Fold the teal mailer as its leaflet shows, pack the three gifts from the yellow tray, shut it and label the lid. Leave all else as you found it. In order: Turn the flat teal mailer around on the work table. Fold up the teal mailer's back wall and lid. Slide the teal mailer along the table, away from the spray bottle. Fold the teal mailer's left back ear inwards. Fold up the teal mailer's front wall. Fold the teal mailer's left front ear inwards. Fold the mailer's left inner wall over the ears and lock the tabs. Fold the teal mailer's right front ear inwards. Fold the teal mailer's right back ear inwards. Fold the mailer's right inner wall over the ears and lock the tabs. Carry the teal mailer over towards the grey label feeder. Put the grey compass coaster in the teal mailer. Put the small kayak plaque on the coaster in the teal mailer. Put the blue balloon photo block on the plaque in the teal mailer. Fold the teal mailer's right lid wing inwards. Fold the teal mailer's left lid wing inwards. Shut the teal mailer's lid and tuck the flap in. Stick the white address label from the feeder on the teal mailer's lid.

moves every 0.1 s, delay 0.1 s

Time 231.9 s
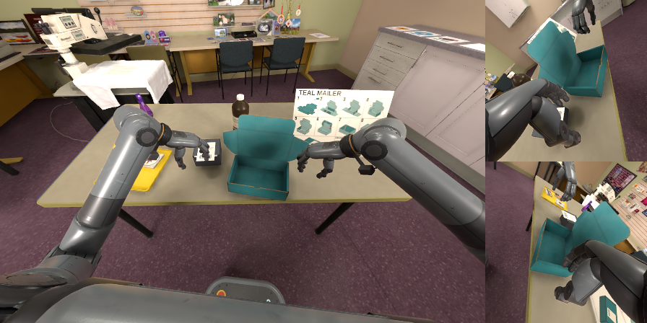C548 R560612337500600500417500556042t517518623i526576624m506576625r485576621e621583248 L458610346500600500417500445065t517494624i527412625m506413625r484413621e403609268 E506549

Lt500535489i503468488m500467490r498477495
Lt501534484i503470486m500467488r497466488
Lm500471486r497468484
Li501488492
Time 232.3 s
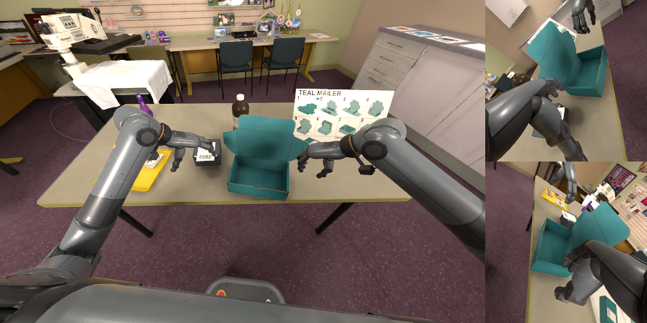C548 R560612337500600500417500556042t517518623i526576624m506576625r485576621e621583248 L458610346500600500417500445096t517531613i531378612m506380615r481385614e403609269 E506549

Lt500504496r499490493
hold
L493502504500498500500t500496502i499506505m500506505r500504504
L475507513500492500500t500493507i499512509m500512509r501510509
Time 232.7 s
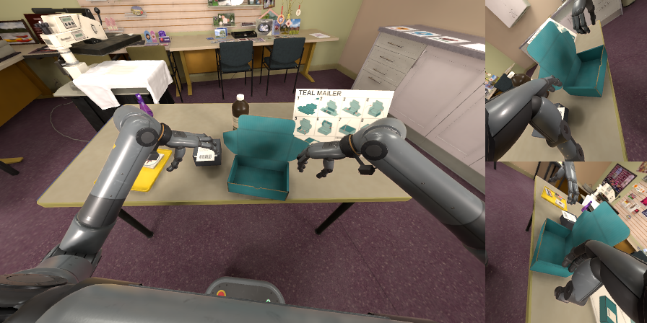C548 R560612337500600500417500556042t517518623i526576624m506576625r485576621e621583248 L458610346500600500417500445096t517537607i532370607m506369608r480370604e403609269 E506549

L460511521500487499500t500488509i498513510m500513510r501512510
R499500500 L455512523500485499500t500487509i499512509m500512509r501512509
L455512523500485500500t500488506i499511507m500512507r501513508
L456512523501485500500i499506503m500505503r501506504
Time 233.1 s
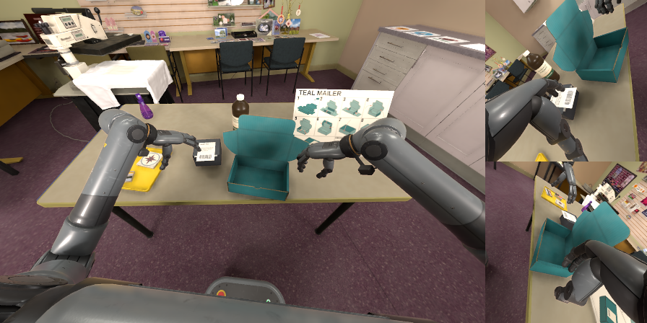C548 R560612337500600500417500556042t517518623i526576624m506576625r485576621e621583248 L441615355501600500429501430096t517524616i530385618m506384620r481383615e402608266 E506549

L456512524501486500500i499506503m500505503r501506503
L455512524501486500500t500498501m500503502r500503502
L456512523500485500500i500501501m500501500
L456512523500485500500t499501500i500503501m500503501
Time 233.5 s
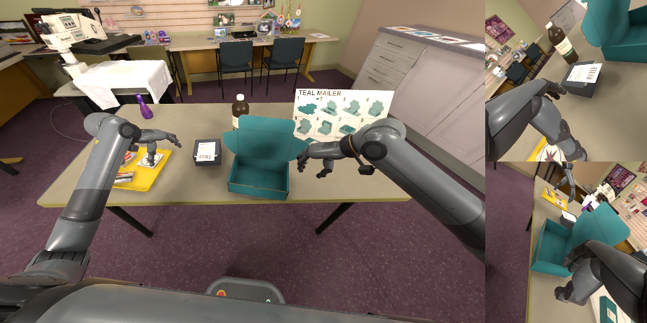C548 R560612337500600500417500556042t517518623i526576624m506576625r485576621e621583248 L421621366502600500446501416096t517517620i529392622m506390623r482390620e400607266 E506549

L456512524501485500500i500500501m500501500e502497510
L457512523501485500500t500496501i500501500
L459515522501486500500t500488504i500505502m500502501
L464522520501488501500t500497501i500500501m500499500
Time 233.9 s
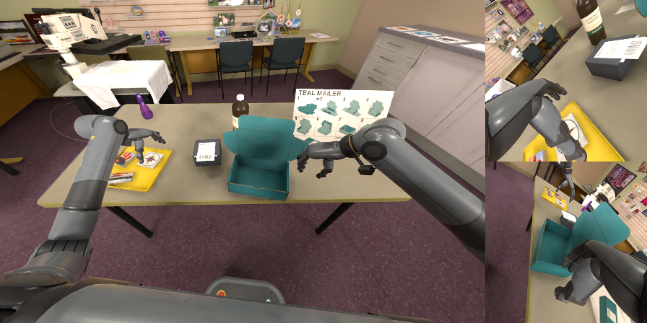C548 R560612337500600500417500556042t517518623i526576624m506576625r485576621e621583248 L402627376502600501467501406096t517516620i529393623m506392623r482391620e400605270 E506549

L473523515500491501500m500499500
L487513508t500504499m500499500
hold
hold
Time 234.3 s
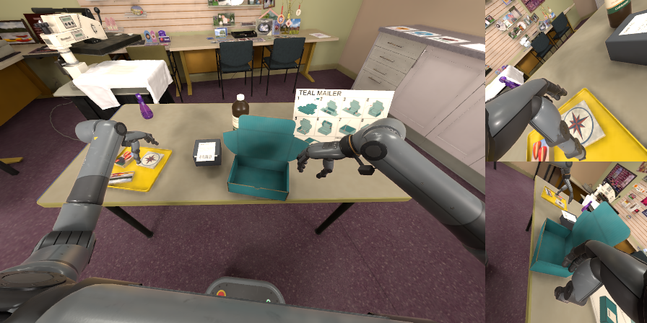C548 R560612337500600500417500556042t517518623i526576624m506576625r485576621e621583248 L392634382502600501477501403096t517514621i529394623m506391624r482391620e401604274 E506549

L501500499
L499505500
L496515501500501500500
L495522501500502500500
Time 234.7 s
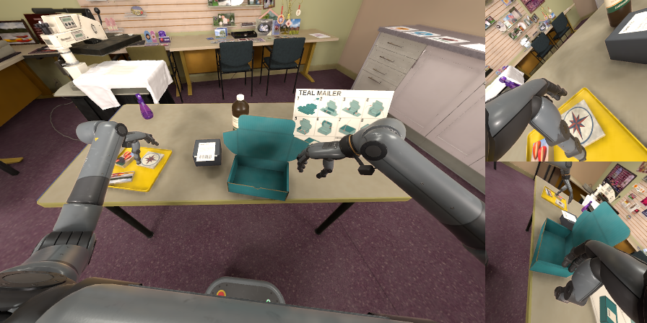C548 R560612337500600500417500556042t517518623i526576624m506576625r485576621e621583248 L392636382501600501477501403096t517515621i529394624m506391624r482391620e401604274 E506549

L496522500501502500500
L498518500
L500516500
L501512500
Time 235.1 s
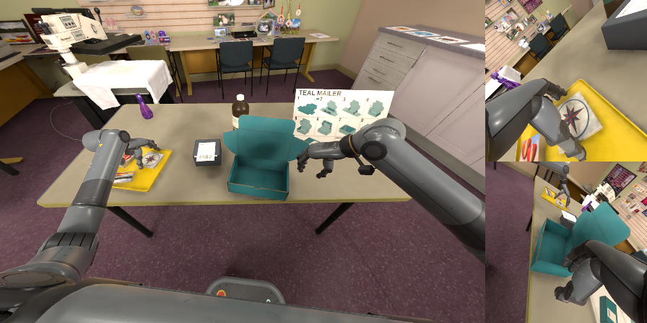C548 R560612337500600500417500556042t517518623i526576624m506576625r485576621e621583248 L391645382501600502475502403096t517515621i529394624m506391624r482391620e402605273 E506549

L500507499
Lr500501500
L500505500
Lr500503501
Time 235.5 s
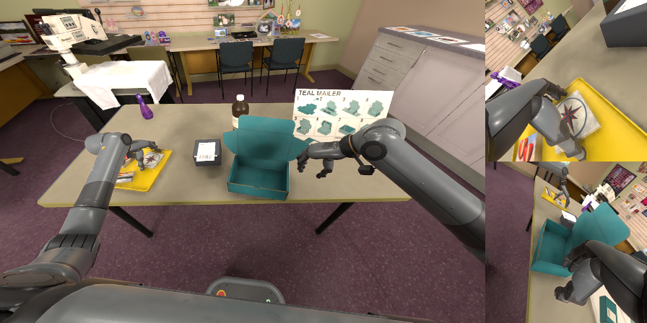C548 R559612337500600500417500556042t517518623i526576624m506576625r485576621e621583249 L390646382501600504475504403096t517515621i529394624m506391624r482390620e402606273 E506549

L500503500
L500501500
L500499500r500503501
hold
Lr500503501
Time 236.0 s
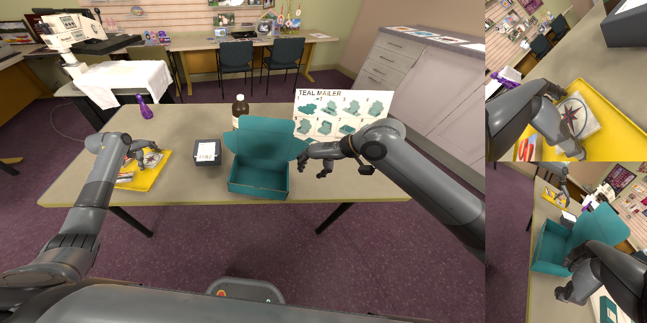C548 R560612337500600500417500556042t517518623i526576624m506576625r485576621e621583248 L391646382501600503475503403096t517515621i529394624m506391624r482390620e402606273 E506549

hold
Lr500503501
Lt500496502i500505502m500505501r501505501
Lt500495502
Li499505501
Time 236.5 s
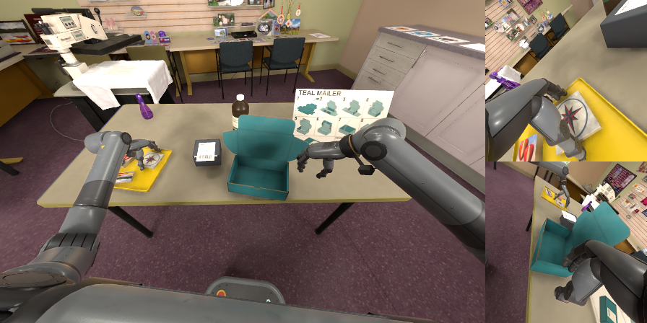C548 R560612337500600500417500556042t517518623i526576624m506576625r485576621e621583248 L391646382501600502475503403096t517514621i529395624m506392624r482391620e402606273 E506549

Lt500496501i500504500m500505500r500504501
Lt500495501i500502499r500505500
Lt500498501i501495499m500504500
Lm500505500r500505500
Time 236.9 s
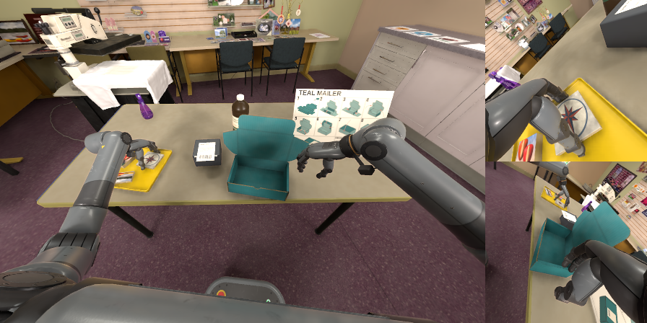C548 R560612337500600500417500556042t517518623i526576624m506576625r485576621e621583248 L391646382501600502475502403092t517510623i528404626m506399625r482397621e402606273 E506549

Lm500505500r500505500
Lm500505500r500505500
Lt500495501i500499500m500501500
Lt500486503i500504501m500501500
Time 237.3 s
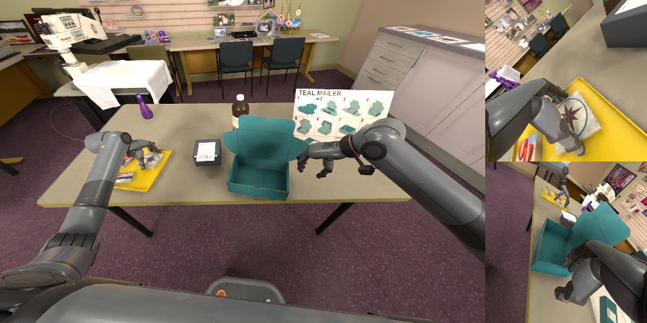C548 R560612337500600500417500556042t517518623i526576624m506576625r485576621e621583248 L391646382501600502475502403091t517509623i528399625m506403625r483404621e402606273 E506549

Lt500478503i499508502m500503500r500503500
Lt500477503i499510502m500506500
Lt500480502m500508500r500505501
hold
hold
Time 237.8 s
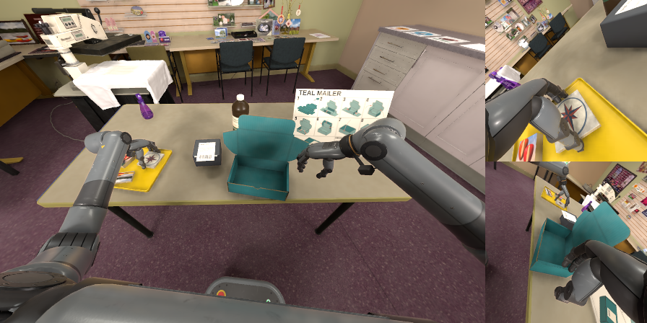C548 R560612337500600500417500556042t517518623i526576624m506576625r485576621e621583248 L391646382501600502475502403086t517504624i528401626m506401624r483404621e402606273 E506549

L500495499
L500489500
L500481501
L501478502
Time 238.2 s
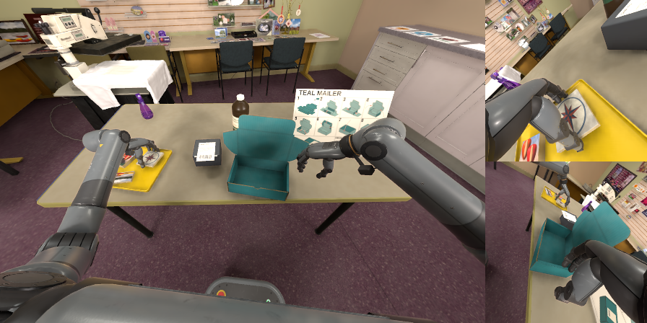C548 R560612337500600500417500556042t517518623i526576624m506576625r485576621e621583248 L391643382501600502475502403086t516504624i528401626m506401624r483408622e402605273 E506549

L501484501t501482502r500499500
L500493501
hold
hold
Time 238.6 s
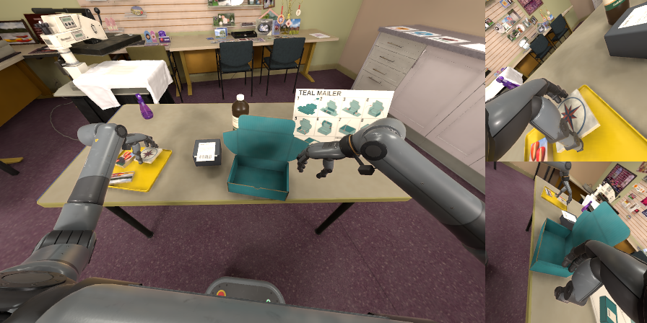C548 R560612337500600500417500556042t517518623i526576624m506576625r485576621e621583248 L391638383501600502475502403086t516504624i528401626m506401624r483407622e401604274 E506549

L500476500
L500453499
L501444499t501482501i500508501r500501500
L500447499t500491499i500504500m500503500
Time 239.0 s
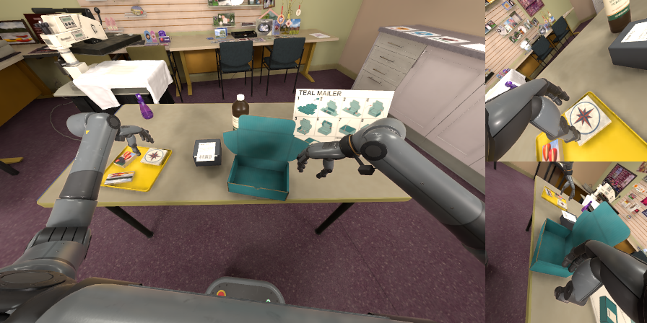C548 R560612337500600500417500556042t517518623i526576624m506576625r485576621e621583248 L391625383501600502475502403063t517488626i528409627m506409625r483407622e399601275 E506549

L500448500t500516497i501491497
L500463499t500514498i501493498m500505500r500503499
L500484499t500509498i501495498m500505500
L500497500i500502499m500505500r500504500
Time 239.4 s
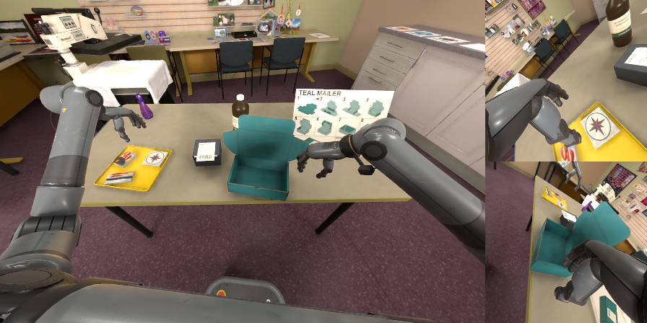C548 R560612337500600500417500556042t517518623i526576624m506576625r485576621e621583248 L391606383501600502475502403071t517496624i528404625m506412625r484409621e396595280 E506549

Lt500497500i500503500m500505500r500505500
L500500500t500495500i500504500m500505500r500505500
Lt500495500i500505500m500505500r500505500
Lm500505500r500505500
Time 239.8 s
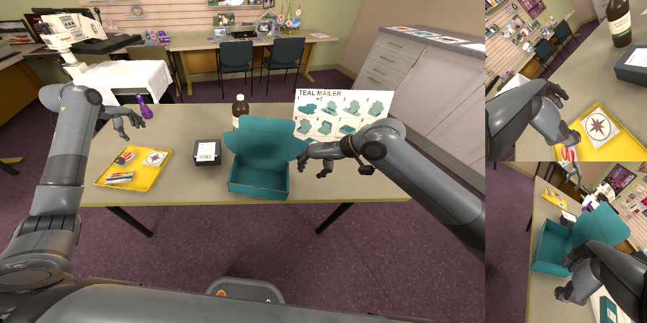C548 R560612337500600500417500556042t517518623i526576624m506576625r485576621e621583248 L391606383501600502475502403062t517492624i528408625m506419625r484415621e396594280 E506549

Lt499496500i500504500m500505500r500505500
Lt499496500i500505500m500505500r500505500
Lt500496500m500505500r500505500
Lt500496500i500505500m500505500r500505500
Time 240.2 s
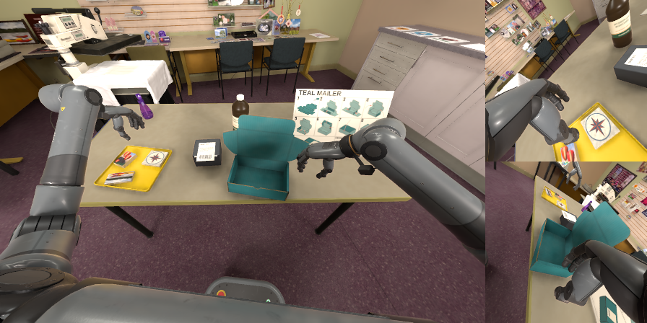C548 R560612337500600500417500556042t517518623i526576624m506576625r485576621e621583248 L391606383501600502475502403052t517487624i527414625m506425625r485421621e396594280 E506549

Lt500496500i500505500m500505500r500505500
Lt500496500i500505500m500505500r500505500
Lt500496500i500505500m500505500r500505500
Lt500496500i500505500m500505500r500505500
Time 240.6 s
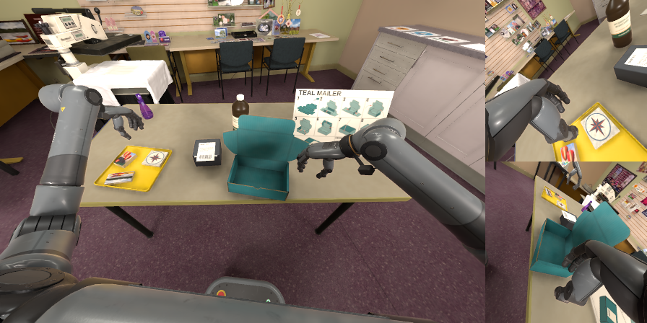C548 R560612337500600500417500556042t517518623i526576624m506576625r485576621e621583248 L391606383501600502475502403041t517483624i527420625m506431625r485427621e396594280 E506549

Lt500496500i500505500m500505500r500505500
Lt500496500i500505500m500505500r500505500
Lt500496500i500505500m500505500r500505500
Lt500495500i500505500m500505500r500505500
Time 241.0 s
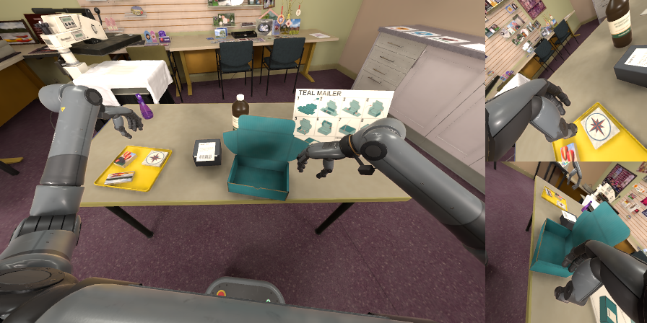C548 R560612337500600500417500556042t517518623i526576624m506576625r485576621e621583248 L391606383501600502475502403031t517478624i526425625m506437625r486433621e396594280 E506549

Lt500495500i500505500m500505500r500505500
Lt500495500i499505500m500505500r500505500
Lt500495500i499505500m500505500r500505500
Lt500495500i499505500m500505500r500505500
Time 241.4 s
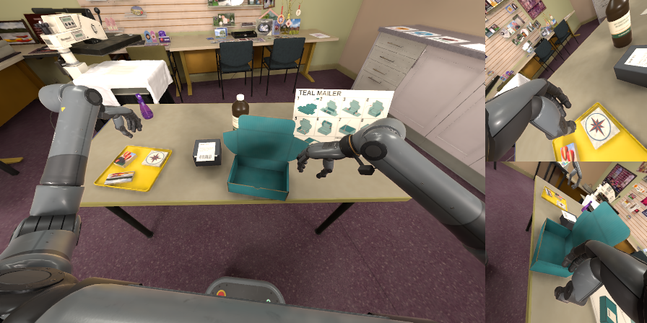C548 R560612337500600500417500556042t517518623i526576624m506576625r485576621e621583248 L391606383501600502475502403020t517473624i525431625m506443625r486439621e396594280 E506549

Lt500495500i499506500m500505500r500505500
Lt500495500i499506500m500504500r500505500
Lt500495500i499506500r500505500
Lt500495500i499506500r500505500
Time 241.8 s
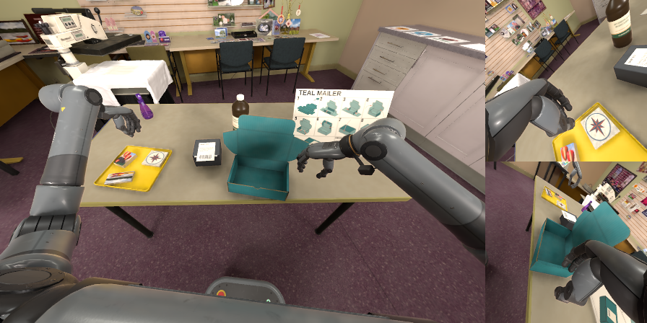C548 R560612337500600500417500556042t517518623i526576624m506576625r485576621e621583248 L391606383501600502475502403008t517467624i525438625m506448625r487444621e396594280 E506549

Lt500495500i499506500
Li500503500
Lt499506502i501491503m500494502r500503498
Lt499524503i502476503m500479504r501512487
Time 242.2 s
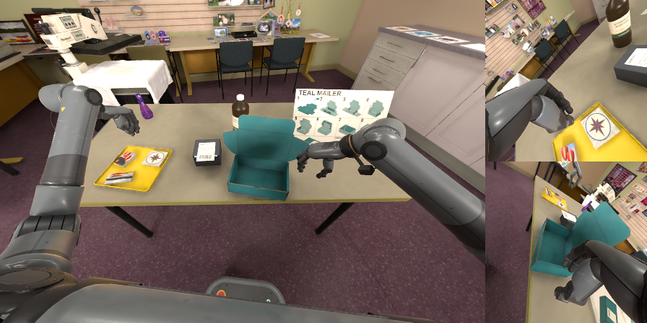C548 R560612337500600500417500556042t517518623i526576624m506576625r485576621e621583248 L391606383501600502475502403000t517462624i524444625m506449625r487449621e396594280 E506549

Lt500536501i504460500m500460503r501517466
Lt501537498i504463497m500452498r500512456
Lt501530496i503474496r499500460
Lt500519495i501486496
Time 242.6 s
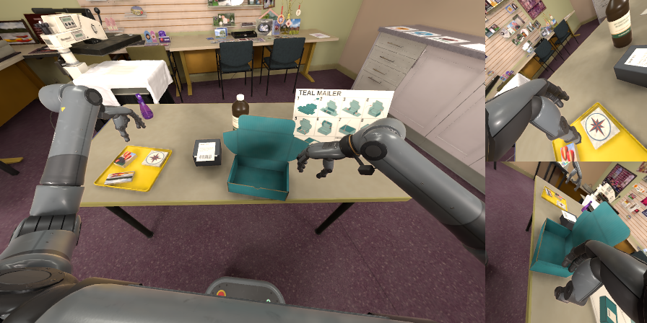C548 R560612337500600500417500556042t517518623i526576624m506576625r485576621e621583248 L391606383501600502475502403078t517499625i528403626m506405628r488466582e396594280 E506549

Lt500510497m500493498
Lr500498498
L501508500500499500500
L504527501500498500500
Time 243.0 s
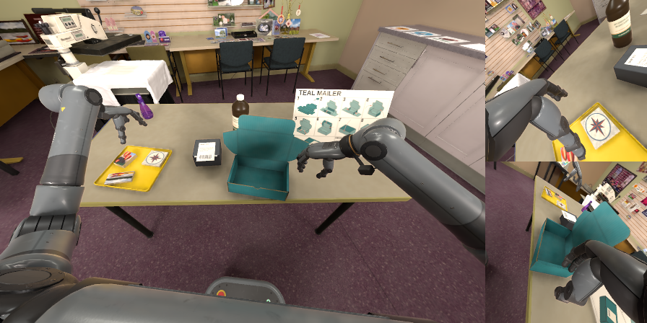C548 R560612337500600500417500556042t517518623i526576624m506576625r485576621e621583248 L391606383501600502475502403096t517513622i529397624m506393625r487460567e396594280 E506549

L506544502500497500500
L506551502500496500500
L506550501500496501500
L507550501500496501500
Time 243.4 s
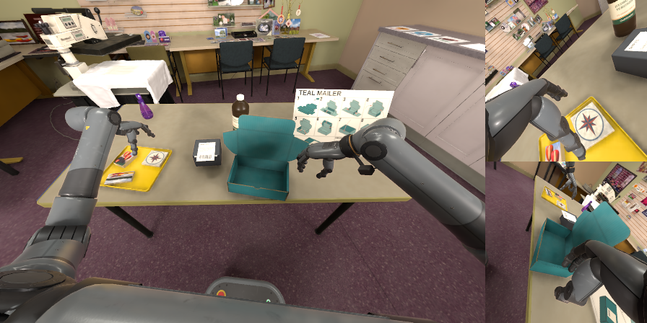C548 R560612337500600500417500556042t517518623i526576624m506576625r485576621e621583248 L393625383501600502480502402096t517513622i529397624m506393625r487460567e399601276 E506549

L506541501500497500500
L504522500500498500500
hold
hold
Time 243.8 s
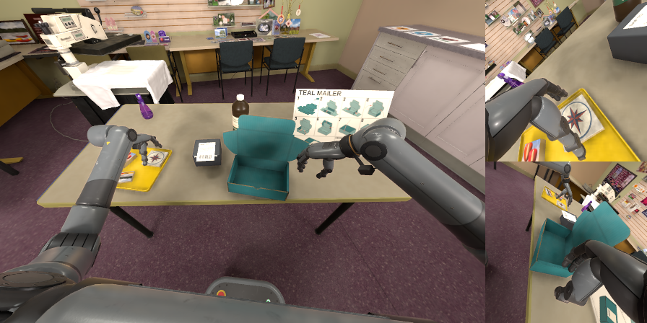C548 R560612337500600500417500556042t517518623i526576624m506576625r485576621e621583248 L396639383501600501484502401096t517513622i529397624m506393625r487460567e403606273 E506549

hold
L499500500
hold
L500504500
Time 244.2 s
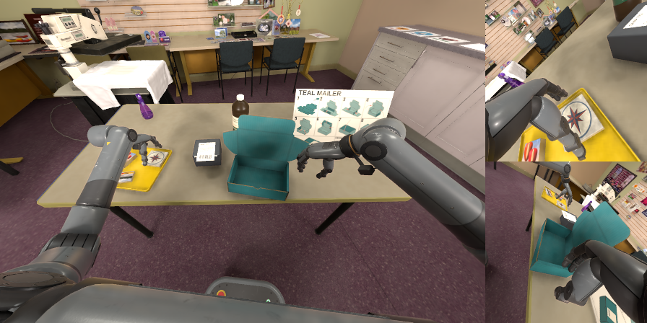C548 R560612337500600500417500556042t517518623i526576624m506576625r485576621e621583248 L395639383500600502484502401096t517513622i529397624m506393625r487460567e403606273 E506549

L500510499
L500514498
L500513498
L500509497
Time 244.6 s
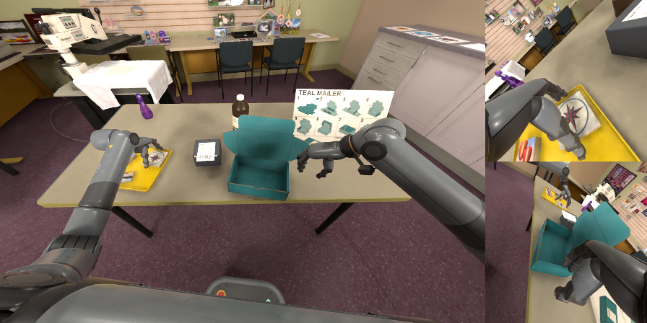C548 R560612337500600500417500556042t517518623i526576624m506576625r485576621e621583248 L395644383500600501484502401096t517513622i529397624m506393625r487460567e403607272 E506549

L499505496
L499503494
L499503493
L499503495i500498499
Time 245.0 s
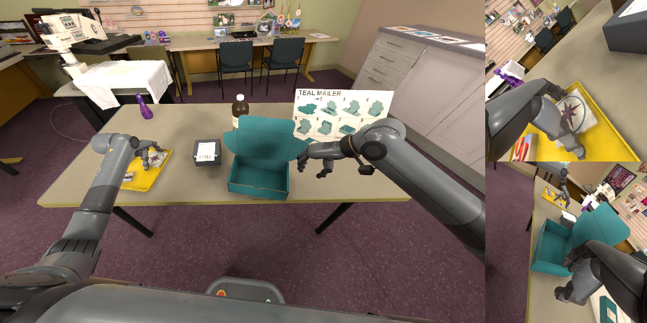C548 R559612337500600500417500556042t517518623i526576624m506576625r485576621e621583248 L395645381501600502484502401096t517513622i529395624m506393624r487460567e403608271 E506549

hold
Li500497499
hold
Lt500495502i500499500m500502500
